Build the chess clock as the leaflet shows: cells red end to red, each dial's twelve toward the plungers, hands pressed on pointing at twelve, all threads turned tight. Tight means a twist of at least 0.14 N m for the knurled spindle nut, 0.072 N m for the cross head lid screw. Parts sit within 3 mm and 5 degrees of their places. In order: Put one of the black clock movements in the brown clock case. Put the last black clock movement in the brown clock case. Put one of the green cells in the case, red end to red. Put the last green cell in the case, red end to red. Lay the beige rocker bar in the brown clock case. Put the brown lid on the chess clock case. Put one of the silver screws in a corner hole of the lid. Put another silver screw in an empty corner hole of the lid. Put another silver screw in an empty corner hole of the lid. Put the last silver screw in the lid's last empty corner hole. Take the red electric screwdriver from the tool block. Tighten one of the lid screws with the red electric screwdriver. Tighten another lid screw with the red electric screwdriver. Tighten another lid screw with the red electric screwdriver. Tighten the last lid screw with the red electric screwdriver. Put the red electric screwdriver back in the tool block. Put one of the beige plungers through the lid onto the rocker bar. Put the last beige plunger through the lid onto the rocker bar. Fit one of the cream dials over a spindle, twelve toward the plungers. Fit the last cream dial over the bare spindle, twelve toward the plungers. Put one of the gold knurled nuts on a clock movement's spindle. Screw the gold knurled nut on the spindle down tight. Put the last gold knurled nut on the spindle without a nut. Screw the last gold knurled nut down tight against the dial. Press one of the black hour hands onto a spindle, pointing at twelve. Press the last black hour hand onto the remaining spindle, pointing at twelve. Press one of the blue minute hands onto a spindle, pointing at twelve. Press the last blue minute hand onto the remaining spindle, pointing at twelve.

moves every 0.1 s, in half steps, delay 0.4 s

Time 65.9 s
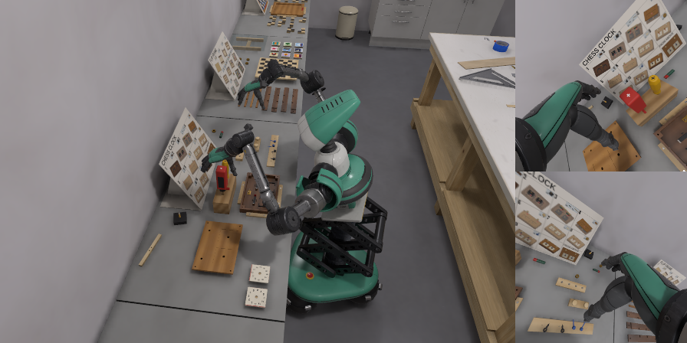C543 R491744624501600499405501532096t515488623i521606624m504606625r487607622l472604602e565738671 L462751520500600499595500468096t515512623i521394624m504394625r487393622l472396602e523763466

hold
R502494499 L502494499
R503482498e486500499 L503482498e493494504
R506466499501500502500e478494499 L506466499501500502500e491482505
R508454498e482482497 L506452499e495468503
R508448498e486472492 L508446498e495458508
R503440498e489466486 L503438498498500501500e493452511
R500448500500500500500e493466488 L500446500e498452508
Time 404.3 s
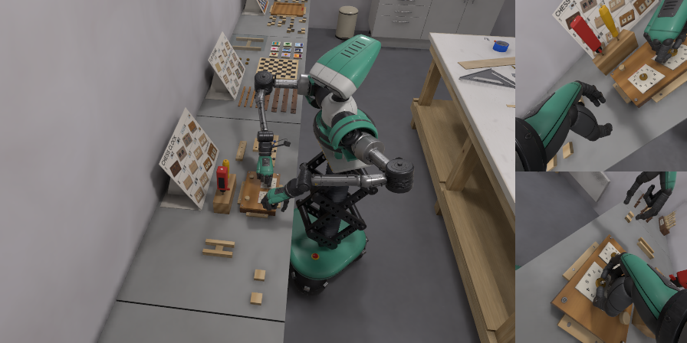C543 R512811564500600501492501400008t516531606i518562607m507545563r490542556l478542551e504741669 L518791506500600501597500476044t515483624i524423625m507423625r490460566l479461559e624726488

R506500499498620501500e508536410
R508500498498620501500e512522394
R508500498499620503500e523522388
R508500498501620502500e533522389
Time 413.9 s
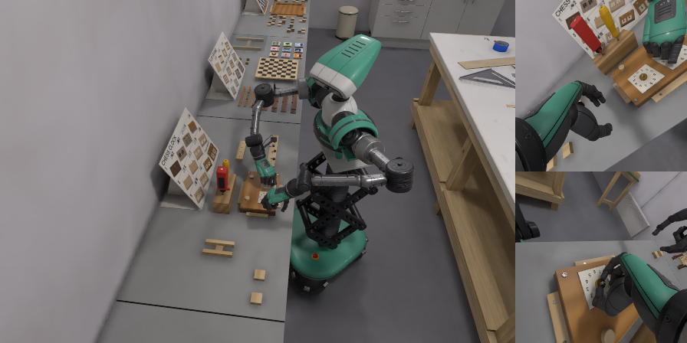C543 R513811563499600501544501410007t517530607i518561608m507544564r490541558l479541552e505752666 L518791506500600501597500476044t515483624i524423625m507423625r490460566l479461559e624726488

R506502501498584501500
R506502501500598500500
R506502501498612501500
R507502500498618501500e506536421
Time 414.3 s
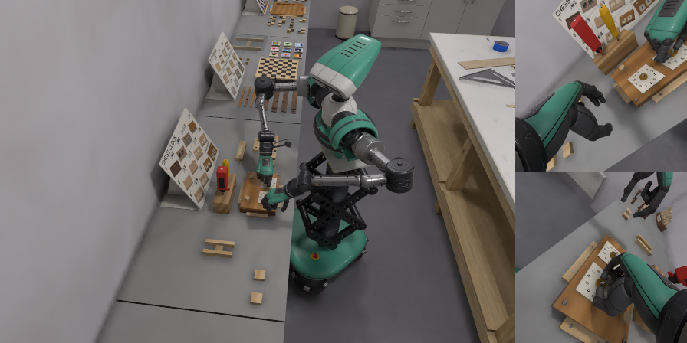C543 R512811564500600500478500402008t517531607i518562608m507545562r490542556l478542551e505748671 L518791506500600501597500476044t515483624i524423625m507423625r490460566l479461559e624726488

R507500500498620501500
R508500498499620503500e521536393
R508500498501620502500e531534390
R508500498501620502500e536522394
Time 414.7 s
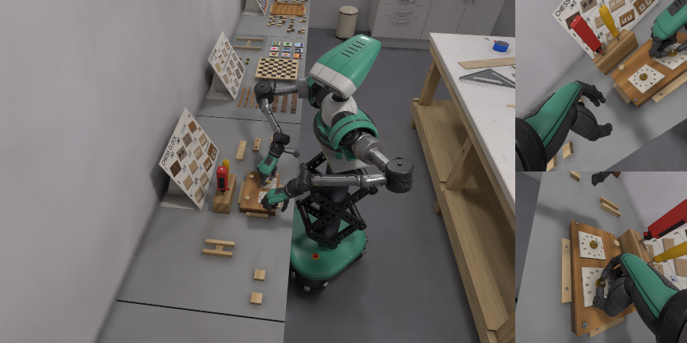C543 R512811565501600500416500446007t517531606i518562608m507545562r490542556l478542551e505754662 L518791506500600500597500476044t515483624i524423625m507423625r490460566l479461559e624726488

R508500498500614500500t501505497i501493496r500501500e529478402
R506500499501582502500t500502499i500497499e520458429
R504498500501536502500t500499500i500500501r500499500e508462467
R503500501500470500500t500498500i500501500r500499500
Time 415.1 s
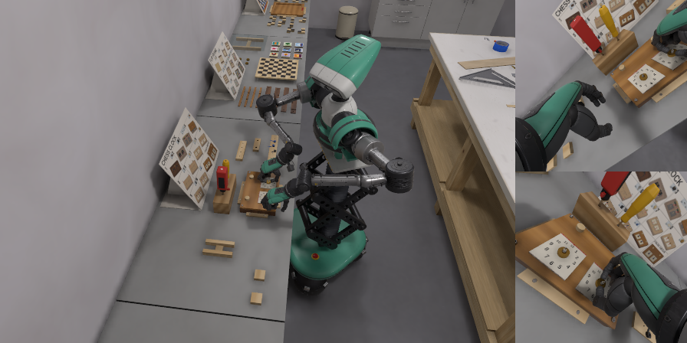C543 R513811565500600499402501518007t517531606i518562608m507545562r490542556l478542551e510760641 L518791506500600500597500476044t515483624i524423625m507423625r490460566l479461559e624726488

R500500500502414499500t500497501i500501500e473494559
R498500501502386499500t500497500i500501499
R500500500500382500500t500496500i500503499e469488599
R500498500500380500500
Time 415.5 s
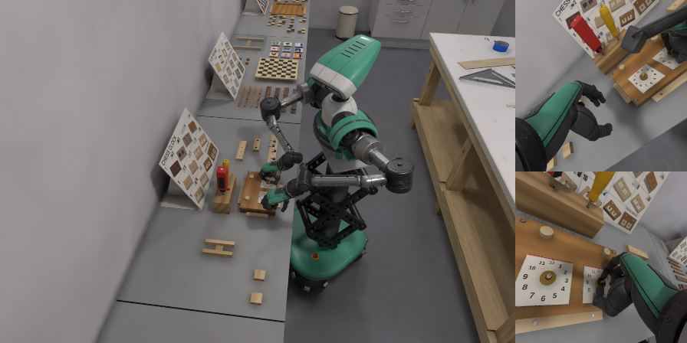C543 R513812564500600500406500535010t517530606i517565609m507545562r490542556l478542551e512753634 L518791506500600501597500477044t515483624i524423625m507423625r490460566l479461559e624726488

R500498500500380500500m500500501r500500501l500500501
R497498499500380500500m500499505r500499504l500500503e489470596
R497498499500382500500m500498507l500499503
R497498499499396498500m500498508r500499506l501498505
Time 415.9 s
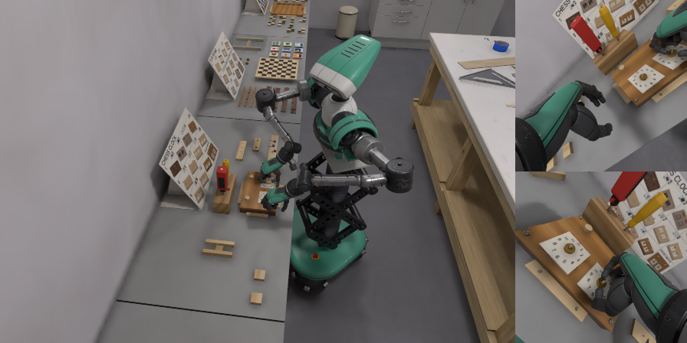C543 R513812564500600501412501453015t517526606i517568608m507545562r490542556l478542551e506751653 L518791506500600501597500477044t515483624i524423625m507423625r490460566l479461559e624726488

R497498499499412498500m500500506l501498504
R497498499499420498500m499501504r500500504l500500503
R496498498499424498500r500500502l500500502
R496498498499426498500m500500501r500500502
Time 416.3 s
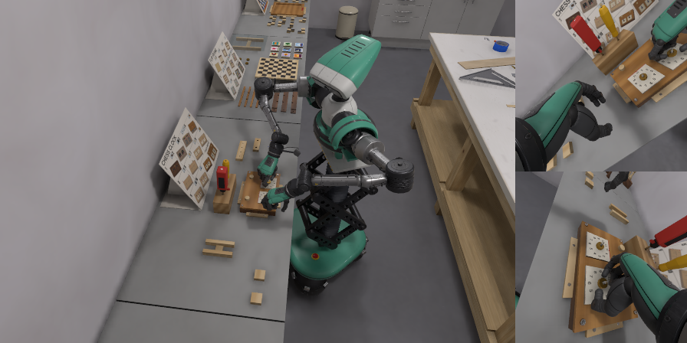C543 R513812564499600501464501407015t517526606i517568608m507543570r490540561l478540555e504745668 L518791506500600501597500477044t515483624i524423625m507423625r490460566l479461559e624726488

R498500497501424497500m500500501e502544485
R499500498502412499500l501500501e506576468
R502502499502398499500
R503502501502388499500
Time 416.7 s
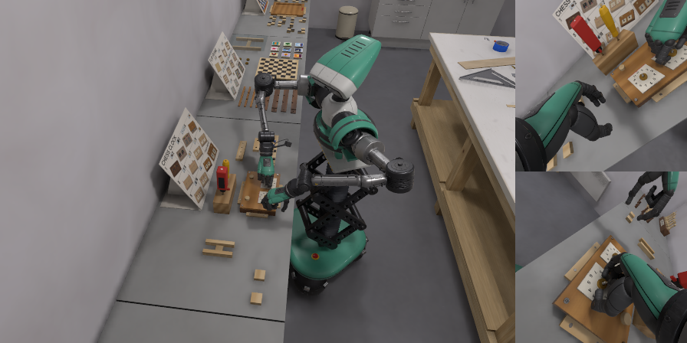C543 R513811564499600500525500403015t517526606i517568608m506544574r490540565l478539559e504743669 L518791506500600500597500477044t515483624i524423625m507423625r490460566l479461559e624726488

R503498498502382499500
R503498498502380499500
R503498498503380501500t500501500i500498499e531484378
R503498501503408501500t500505500i500495499
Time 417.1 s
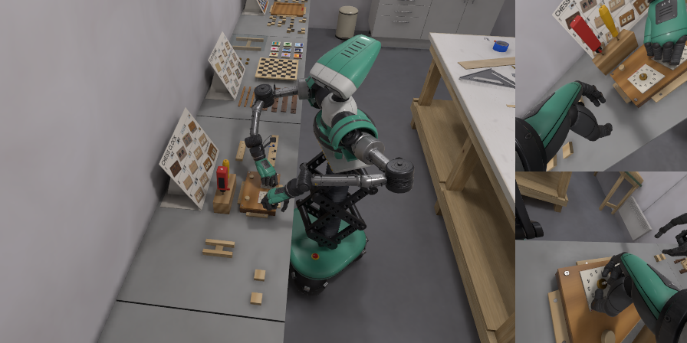C543 R513811564500600500583500444015t517526606i517568608m506544574r490540566l479539559e506756658 L518791506500600500597500477044t515483624i524423625m507423625r490460566l479461559e624726488

R500496500503448501500i500495500
R499498503504478502500t500499500i501495500
Ri501495500
Rt500500499i500499500
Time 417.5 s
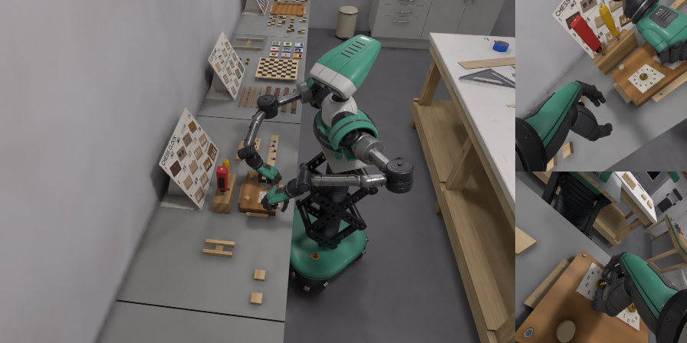C543 R514811563501600499600499509013t517526606i517566607m506544574r490540566l479539559e511755637 L518791506500600500597500477044t515483624i524423625m507423625r490460566l479461559e624726488

Rt500504499i500498499m500500499r500500499l500500499
Rt501508498i501495498m500500497r500500497l500500497
Rt501509497i501493496
R500500500m500500497r500500497l501500497
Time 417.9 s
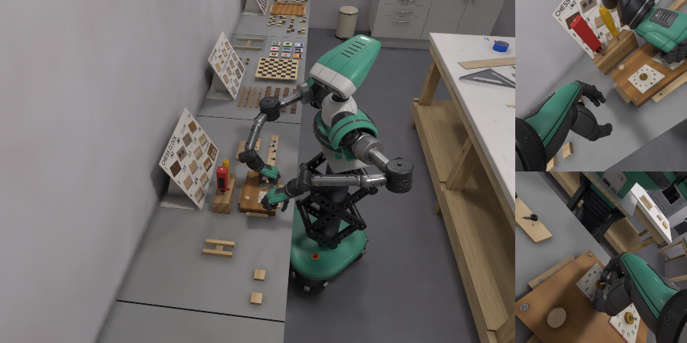C543 R514811564500600500598500519011t517526606i518561608m506544574r490540566l479539559e512754634 L518791506500600501597500476044t515483624i524423625m507423625r490460566l479461559e624726488

R500502500498534501500t500509496i501492496m500500497r500500497
R500502500498580501500m500500497l500501498e473510578
R498502501498610501500m500500497r500500497l500500498
R499504503497620499500t500508496m500500497l500500498e472504618
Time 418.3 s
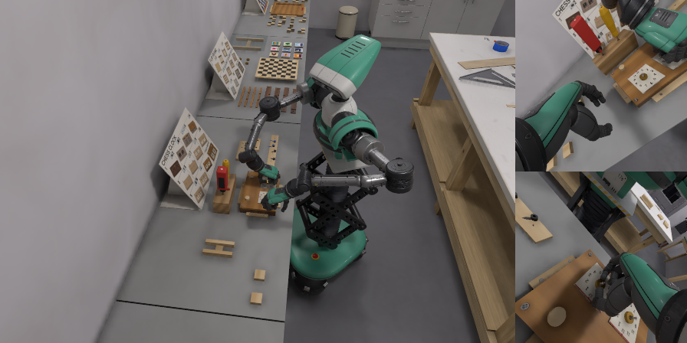C543 R513811563500600500598500517008t518530606i518561607m506544570r490540562l479540556e512754633 L518791506500600501597500477044t515483624i524423625m507423625r490460566l479461559e624726488

R499504503497620499500m500500497r500501497l500501498
R499502503497618499500
R501502502497608499500m500501497r500501498l500501498
R501502502496594500500e496460554
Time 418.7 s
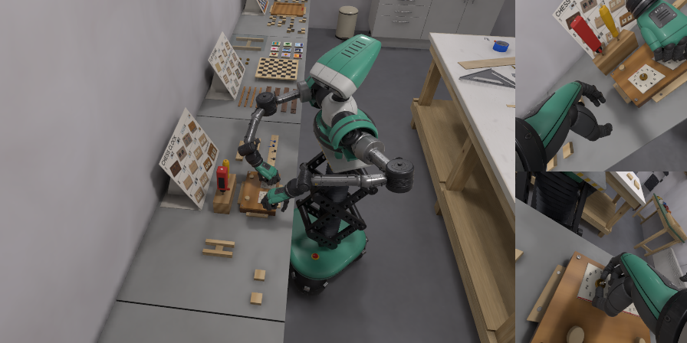C543 R513811563499600500589501454007t517530607i518561607m506544567r490540559l479540554e506755652 L518791506500600501597500476044t515483624i524423625m507423625r490460566l479461559e624726488

R502502503497586499500
R502502503497584499500r500501499e499482522
R504502502498582501500
R504502502498584501500
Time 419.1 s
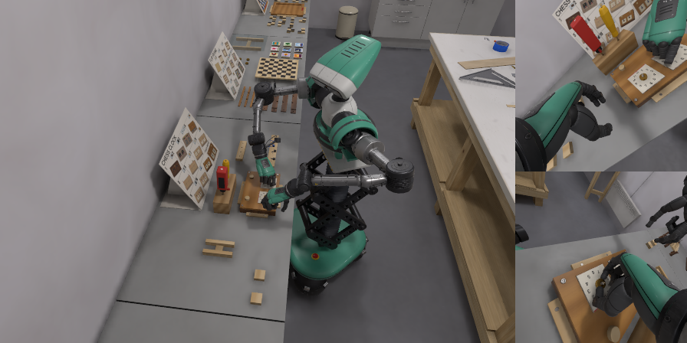C543 R513811564499600500525500403008t517530607i518561608m506545563r490541557l478541551e505750668 L518791506500600501597500476044t515483624i524423625m507423625r490460566l479461559e624726488

R506502501498594501500r499502499l500501500
R506502501498610501500
R506500501498618501500e505532424
R507500500498620501500
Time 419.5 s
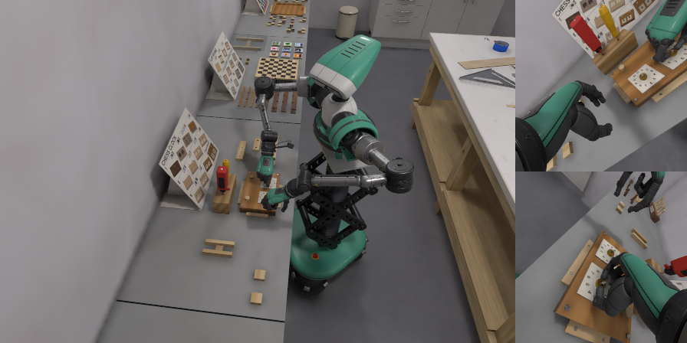C543 R513811564500600500466500406007t517531607i518562608m506545563r490542556l478541551e505749671 L518791506500600501597500476044t515483624i524423625m507423625r490460566l479461559e624726488

R506500499498620501500e520532394
R506500499498622501500
R507500500499620503500e537526395
R507500500500618500500t501505497i501491496e532482399
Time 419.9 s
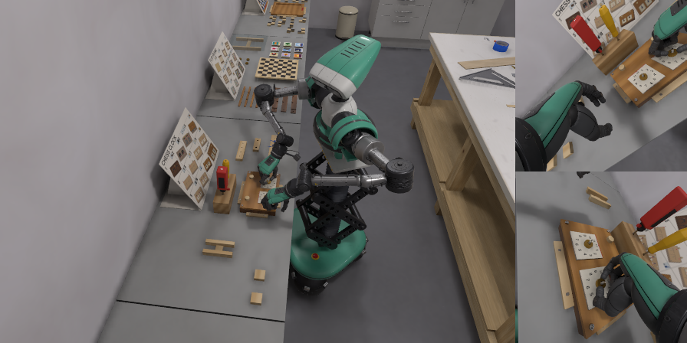C543 R513811564500600500413500452007t517531606i518562608m506545563r490543556l478542551e506756658 L518791506500600500597500476044t515483624i524423625m507423625r490460566l479461559e624726488

R506500499501588502500t500502499i501496499e520454425
R506498499501548502500t499499500i500499500e511462456
R504500500500482500500i500501500
R503500501502422499500t500497500i500501499e476494552
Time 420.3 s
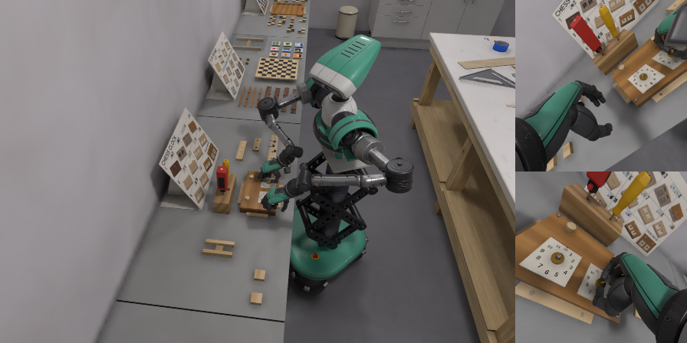C543 R513811565501600499406501534007t517531606i518562608m506545563r490543556l478542551e511759637 L518791506500600500597500476044t515483624i524423625m507423625r490460566l479461559e624726488

R498500501502390499500t500497500i500501499
R498500501502382499500t500496500i500503499e468486597
R497500499500380500500
R500500500500380500500
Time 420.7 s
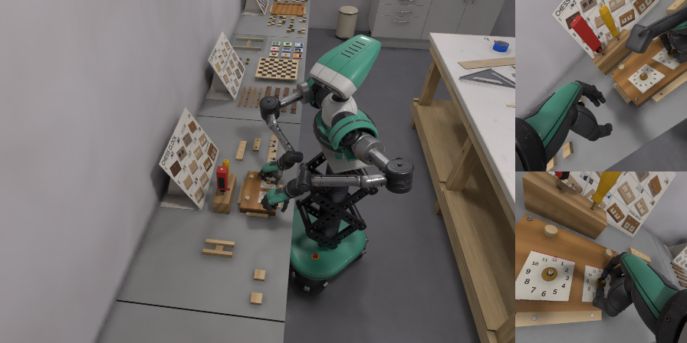C543 R513811564500600500404500529010t517530606i517565608m506545563r490543556l478542551e510753637 L518791506500600501597500476044t515483624i524423625m507423625r490460566l479461559e624726488

R500498500500380500500m500499505r500498504l501498503e487470597
R498498501500382500500m500498507r500499503l501497504
R497498499499394498500m500499507r500498506l500499503
R497498499499408498500m500500506l500499502
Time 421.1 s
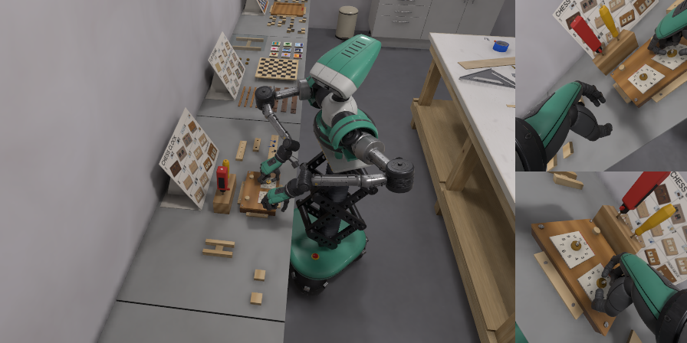C543 R513812564500600501415501448015t517526606i517568607m506545563r490543556l478542551e505750657 L518791506500600501597500477044t515483624i524423625m507423625r490460566l479461559e624726488

R497498499499418498500t501500500r500500504l500500502
R496498498499424498500m500500503r500501503
R496498498499426498500r500500502l501500502
R499500498501426497500r500500502
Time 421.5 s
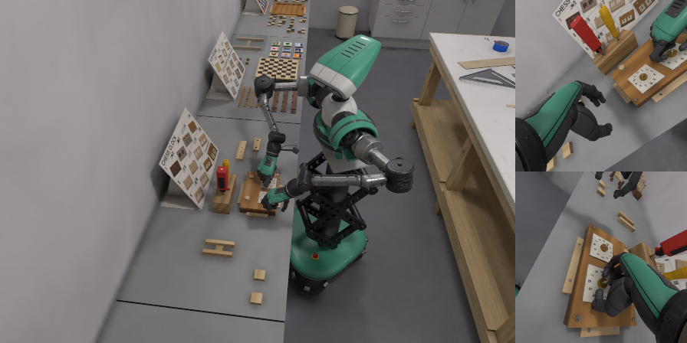C543 R513812564499600501475501403014t517526606i517568607m506543571r490541562l478540555e504744669 L518791506500600501597500477044t515483624i524423625m507423625r490460566l479461559e624726488

R499502498501416497500r500499501l500500502e506572471
R502502499502400499500r500499501l500500502
R503502501502388499500
R503498498502382499500
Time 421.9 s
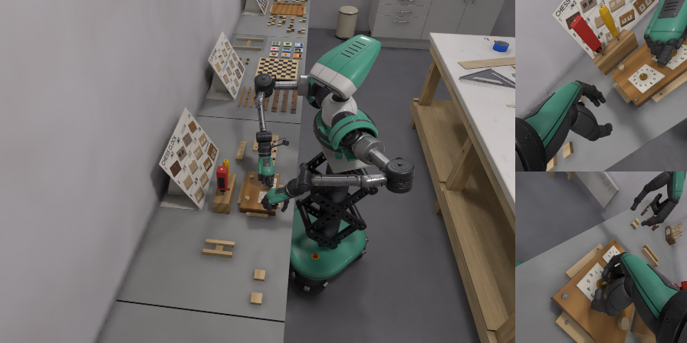C543 R513811564499600501535501406014t517526606i517568607m506543574r490541565l479540558e504745668 L518791506500600500597500477044t515483624i524423625m507423625r490460566l479461559e624726488

R503498498502380499500
R502498499503380501500
R502498499503402501500t500505500i500495500e530482400
R500498500504440502500
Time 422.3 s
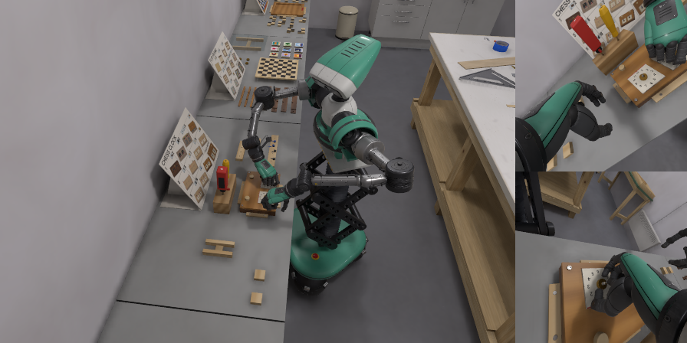C543 R513811564500600500587500450014t517526606i517568607m506543574r490540566l478539559e506756654 L518791506500600500597500477044t515483624i524423625m507423625r490460566l479461559e624726488

R498498501502472503500t499499500i500495500
Rt499498500i500495500
Ri500497500
Rt500503499i500498499m500501499
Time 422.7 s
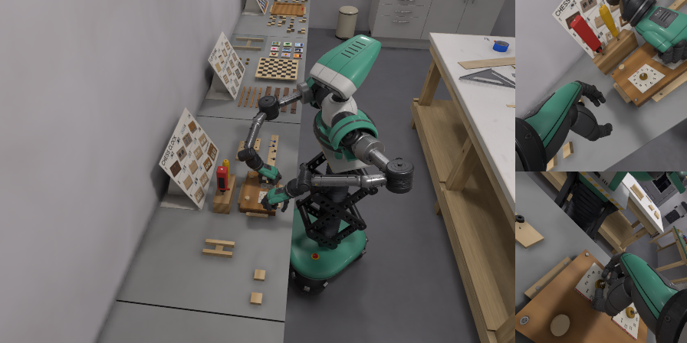C543 R514811563501600499599499515011t518528606i518564608m506543574r490540566l478539559e511754635 L518791506500600501597500476044t515483624i524423625m507423625r490460566l479461559e624726488

Rt501507498i501496498m500500497r500500497l501500498
R498500501500524500500t501510497i501493496m500500497
R498502501500570500500m500500497r500500497l501500497
R498502501498606501500t501509497i502492497m500500497r500500497e468512604
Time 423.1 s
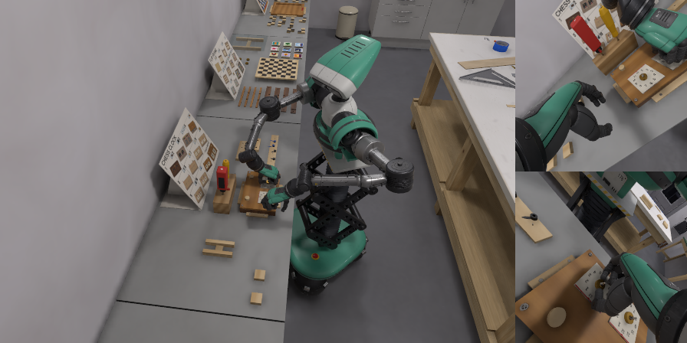C543 R514811563500600500598500519010t517528606i518561607m506543573r490540566l478539559e512754634 L518791506500600501597500477044t515483624i524423625m507423625r490460566l479461559e624726488

R499502503498618501500m500500497l501500498
R499504503497620499500m500500497r500500497l500500498e479498616
R499504503497618499500i501491495m500500497l500500498
R502504503497610499500i501491496m500500497r500501497l500500498
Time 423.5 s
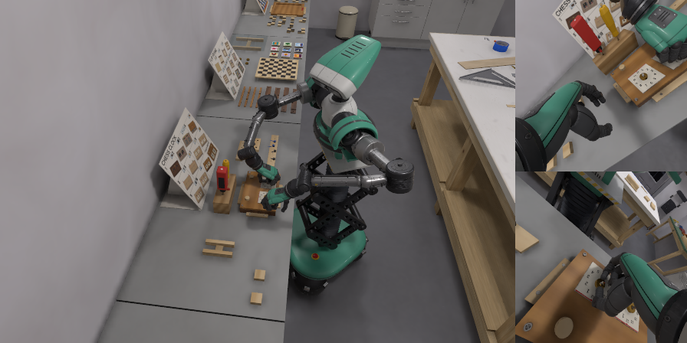C543 R513811563499600500594501467007t517530607i519561608m506543569r490540562l479540556e508756645 L518791506500600501597500477044t515483624i524423625m507423625r490460566l479461559e624726488

R502502503496596500500e494462560
R504502502496586500500i501491496m500501498r500501498l500501498
R506502501497584499500e502498527
R506502501500588500500e505530516
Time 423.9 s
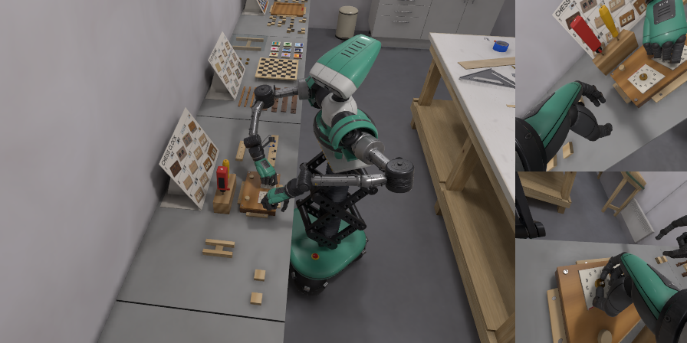C543 R513811563500600501549501413007t517530607i519561608m506543566r490540559l479540554e505753665 L518791506500600501597500477044t515483624i524423625m507423625r490460566l479461559e624726488

R506502501500592500500m500501499r500501499l500501499
R506504501498602501500
R507502500498612501500
R507502500499620503500r499501499e508534420
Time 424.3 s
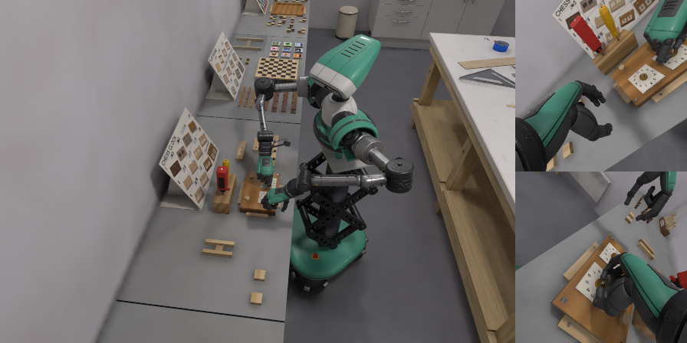C543 R512811564500600501490501401007t516531607i518561608m506544564r490541557l478541552e505751672 L518791506500600501597500476044t515483624i524423625m507423625r490460566l479461559e624726488

R507502500499620503500
R508502498499620503500e521534393
R508502498499620503500e528526389
R508502498501620502500e531504390
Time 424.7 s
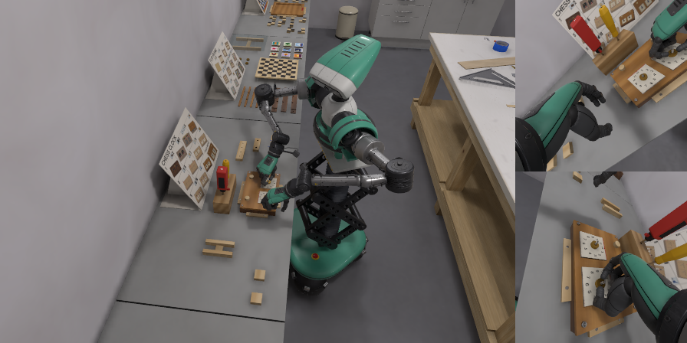C543 R512811564501600500423501436007t516531607i518562608m506545563r490542556l478541551e506758663 L518791506500600500597500476044t515483624i524423625m507423625r490460566l479461559e624726488

R508500498501616502500t502505497i501492496r500501500e526458397
R506500499501584502500t500502499i500497499e515442425
R504498500501542502500t499499500i500500501r500499500e507456461
R503500501502476499500t499498501i500501500r500499500
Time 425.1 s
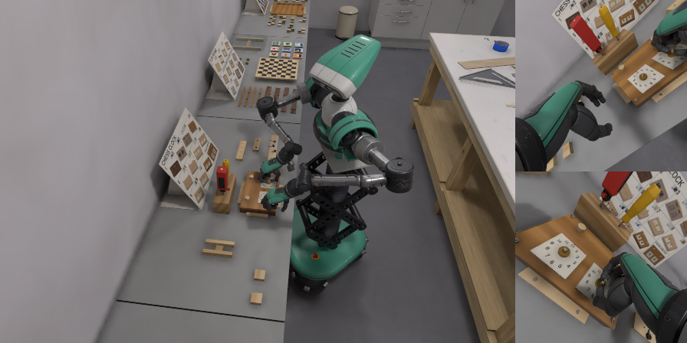C543 R513811565500600499401501516007t517531606i518562608m506545563r490542556l478542551e511763642 L518791506500600500597500476044t515483624i524423625m507423625r490460566l479461559e624726488

R502500499502418499500t500497501i500501500e475494555
R500500500502386499500t500497500i500501499
R498500501502380499500t500496500i500503499e469486599
R498500501501380502500
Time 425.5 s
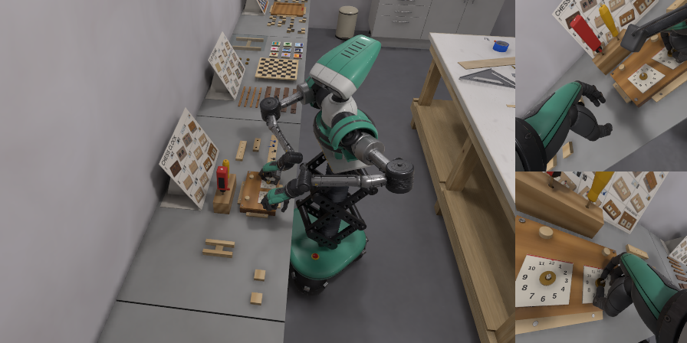C543 R513811564500600500407500537010t516530607i518565609m506545563r490542556l478542551e512753634 L518791506500600501597500476044t515483624i524423625m507423625r490460566l479461559e624726488

R500500500500380500500t500499500i500502500m500500501
R500500500500380500500i500501500m500499505r500498503l500499501e489470596
R497498499500382500500m500498507r500499506l501498505
R496498500499394498500t501500500m500499507r500499505l501499504
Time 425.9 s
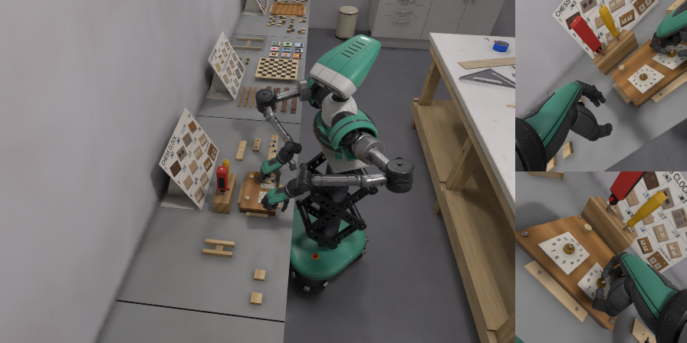C543 R513812564500600501406500465015t516526607i517567608m506545563r490542556l478542551e506751652 L518791506500600501597500477044t515483624i524423625m507423625r490460566l479461559e624726488

R496498500499410498500i500499500m500500506
R497498499499420498500r500500502l500500502
R496498498499424498500m500500502r500500502
R496500498499426498500r500500502l500500502
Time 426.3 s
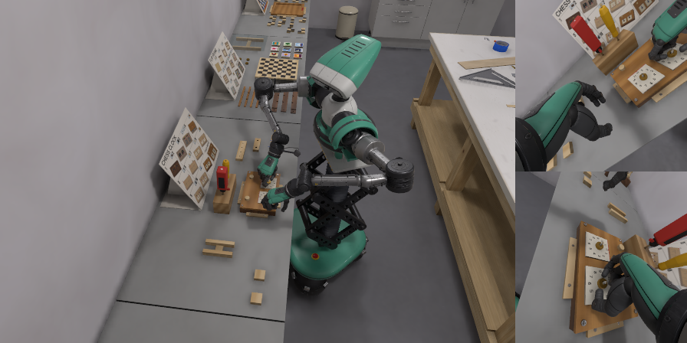C543 R513812564499600501462501407014t517526606i517568608m506543570r490540561l479540555e504745668 L518791506500600501597500477044t515483624i524423625m507423625r490460566l479461559e624726488

R498500497499424498500r500500502l500500502
R502502499502414499500r500500502e506576471
R502502499502400499500r500500502
R502502499503388498500l501500501
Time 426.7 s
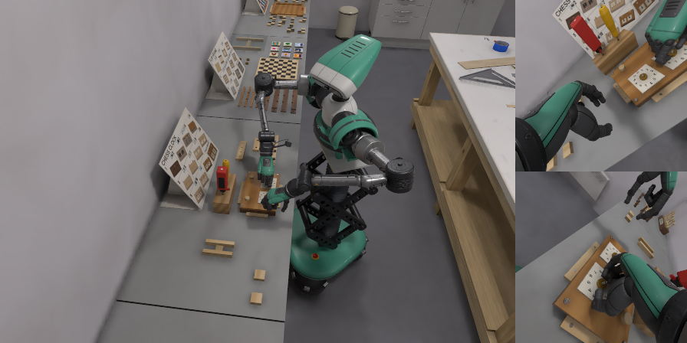C543 R513811564499600500517500401014t517526606i517567608m506544574r490540563l478540557e504743669 L518791506500600501597500477044t515483624i524423625m507423625r490460566l479461559e624726488

R502498499502382499500
R503498498503380501500
R504498500503380501500t500501500i500499500l500499501e531486378
R503498501503404501500t500505500i500495500
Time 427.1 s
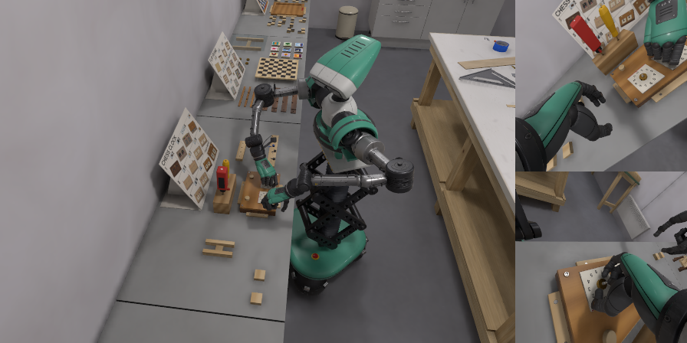C543 R513811564500600500582500443014t517526606i517567608m506544574r490540566l479540559e506756659 L518791506500600500597500477044t515483624i524423625m507423625r490460566l479461559e624726488

R500496500503442501500t500504500i500495500
R500498500504476502500t500499500i501494500
R501500502502492503500t499500499i500499499
Rt500503498i501498498m500500499r500500499l500501499
